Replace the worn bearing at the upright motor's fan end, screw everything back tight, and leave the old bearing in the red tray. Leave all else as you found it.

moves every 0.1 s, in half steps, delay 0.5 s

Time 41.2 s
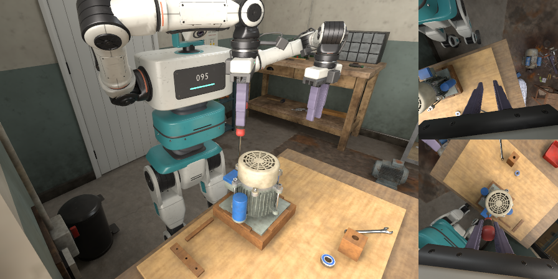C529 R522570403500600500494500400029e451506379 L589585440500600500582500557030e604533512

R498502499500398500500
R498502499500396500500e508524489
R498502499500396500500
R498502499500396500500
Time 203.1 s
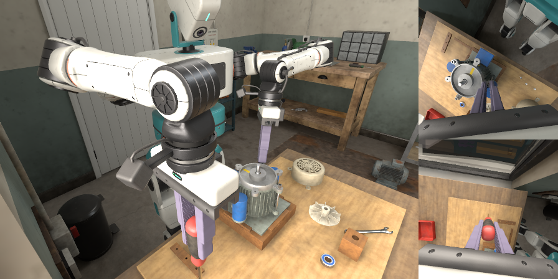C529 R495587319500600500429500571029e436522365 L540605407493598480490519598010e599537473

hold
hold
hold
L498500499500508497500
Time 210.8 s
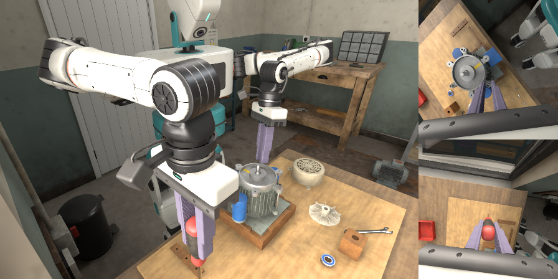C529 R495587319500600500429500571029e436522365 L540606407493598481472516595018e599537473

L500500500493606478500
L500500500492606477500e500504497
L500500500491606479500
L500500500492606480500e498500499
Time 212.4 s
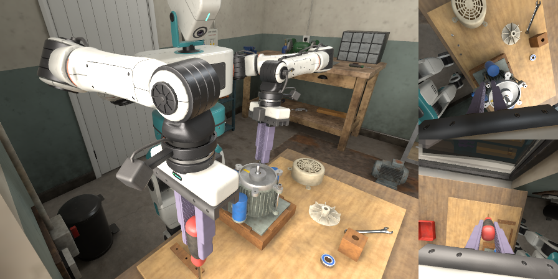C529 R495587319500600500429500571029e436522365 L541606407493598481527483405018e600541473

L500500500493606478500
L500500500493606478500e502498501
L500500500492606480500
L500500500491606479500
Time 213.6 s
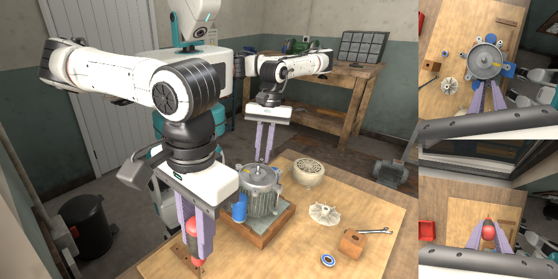C529 R495587319500600500429500571029e436522365 L541606407493598481408501540018e599543472

L500500500504432515500
L501500498506404519500
L501500498508396520500
L501500498508394520500e498492499
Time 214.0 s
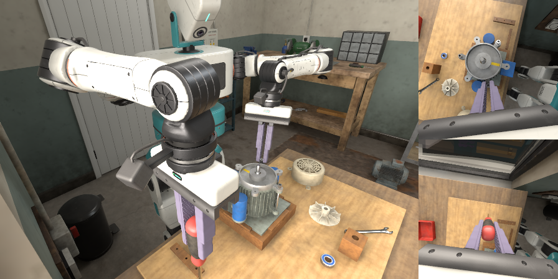C529 R495587319500600500429500571029e436522365 L540606407493598481408501540010e599543472

L501500498507394522500
L503500500507394522500
L503500500507394522497e499494502
L502500501508394520507
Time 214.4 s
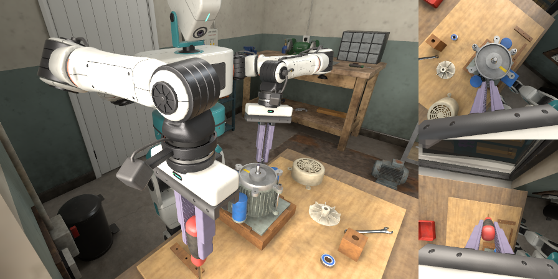C529 R495587319500600500429500571029e436522365 L540606407493598481403488477010e600544472

L500500500508394520500
L500502500509394521500
L500502500508394523500e499492502
L500502500507394522500
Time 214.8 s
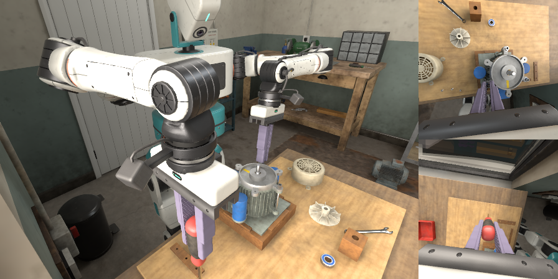C529 R495587319500600500429500571029e436522365 L540605407493598480453479414011e600542473

L500502500508394520500
L500502500508394520500
L500502500507394522500e500494503
L500500500507394522500
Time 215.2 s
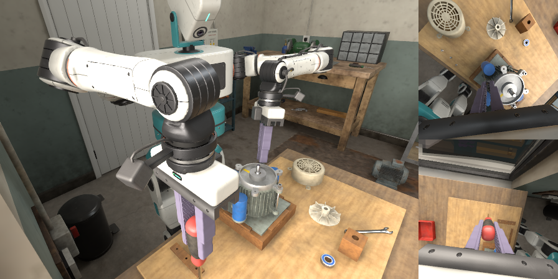C529 R495587319500600500429500571029e436522365 L540605407493598481533484407010e599541473

L500500500508394523500
L500500500508394523500e499492502
L501500498508394523500
L501500498508394520500
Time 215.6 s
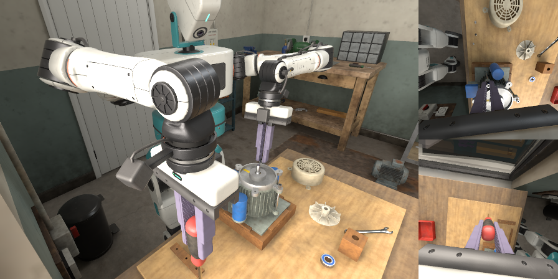C529 R495587319500600500429500571029e436522365 L540605407493598480592498460010e599540473

L503500500508394520500
L502500501507394522500e501492506
L502500501507394522500
L502500501507394522500
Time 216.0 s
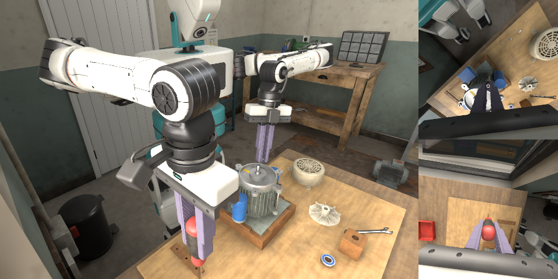C529 R495587319500600500429500571029e436522365 L540606407493598481591515539010e599539473

L500502500507394522500
L500502500506418516500e499492502
L500502500503462507500
hold
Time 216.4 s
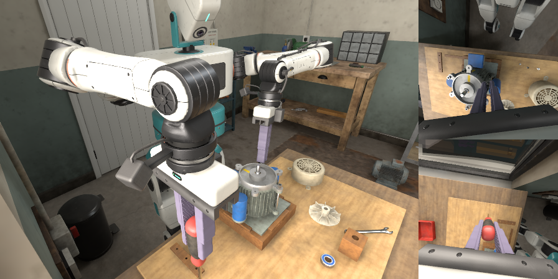C529 R495587319500600500429500571029e436522365 L540605407493598481531521593011e599537473

L502502501500500500500
hold
L500502500500500500510
L500502500500500500508
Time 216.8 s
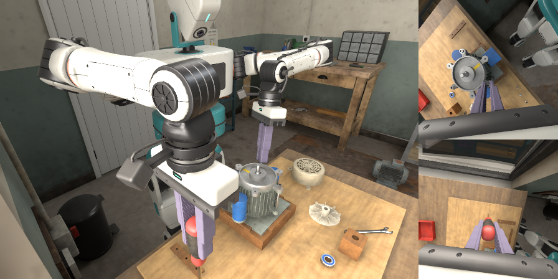C529 R495587319500600500429500571029e436522365 L540605407493598481473517595010e599536473

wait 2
L500500500498524496500
L500498500495568487500
L500498500492596480500
L500500500492604480500e502502501
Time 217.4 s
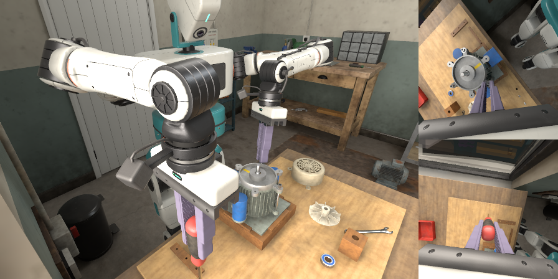C529 R495587319500600500429500571029e436522365 L540606407493598481473517595020e599536473

L500500500493606478500
L500500500493606478500
L500500500492606480500
L501500498492606480500e500502500
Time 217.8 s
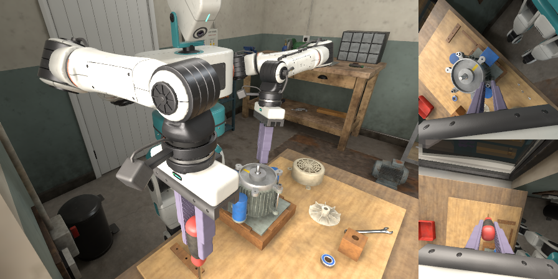C529 R495587319500600500429500571029e436522365 L541606407493598480507520598018e599538473

L500500500492606477500
L500500500492606477500
L500500500493606478500
L500500500492606480500e500502500
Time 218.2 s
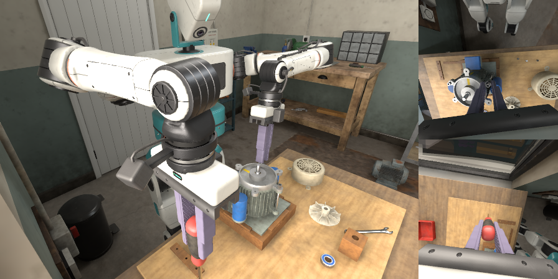C529 R495587319500600500429500571029e436522365 L540606407493598481578518560018e599539473

L500500500492606480500
L500500500492606477500
L500500500492606477500
L500500500492604480500e498500499
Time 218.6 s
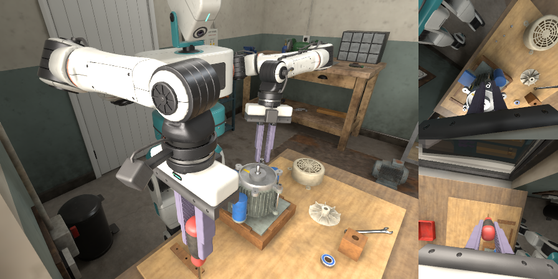C529 R495587319500600500429500571029e436522365 L541606407493598480599504483018e599540473

L500500500492604480500
L500500500493606478500
L500500500493606478500
L500500500492606480500e500504500
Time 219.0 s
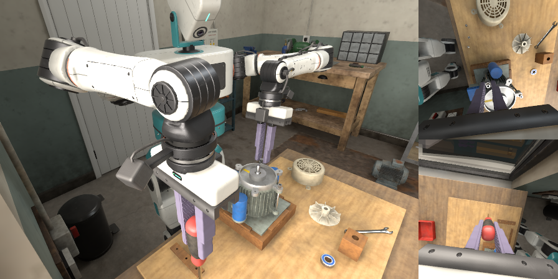C529 R495587319500600500429500571029e436522365 L541606407493598480555487417018e599542473

L500500500491606479500
L500500500491606479500
L500500500492606480500e500502500
L502500501493606478500
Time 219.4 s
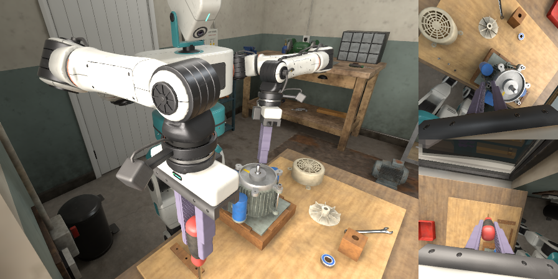C529 R495587319500600500429500571029e436522365 L541606407493598481476480405018e599542472

L502500501492606477500
L500500500492606480500e498500499
L500500500494580484491
L500500500496538492500
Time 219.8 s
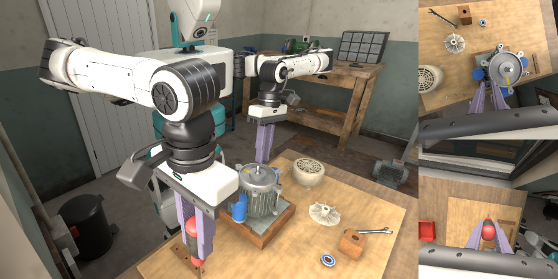C529 R495587319500600500429500571029e436522365 L540606407493598480412484455018e600543472

hold
hold
hold
hold
